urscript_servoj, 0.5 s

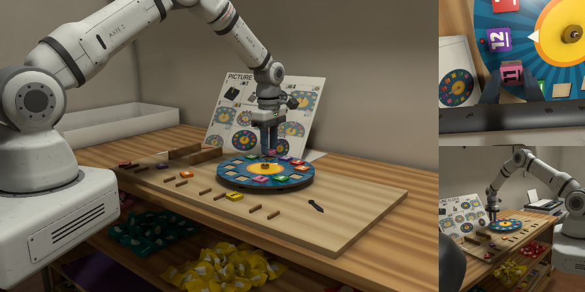R joints 25 53 78 0 48 83, 646 -277 874, 1 0 -100, -95 32 -1, 31. Torso joints 533. Base. Camera -443 -612 1201, 88 40 -27, 41 -91 -3
servoj([0.4423, 0.9293, 1.3591, 0.0013, 0.8445, 1.4507])
rq_move(183)
set_torso([0.533])
set_base([0.000, 0.000, 0.0000])

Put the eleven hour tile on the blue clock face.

servoj([0.4423, 0.9523, 1.3569, 0.0012, 0.8244, 1.4498])
rq_move(206)
set_base([0.000, 0.000, -0.0003])
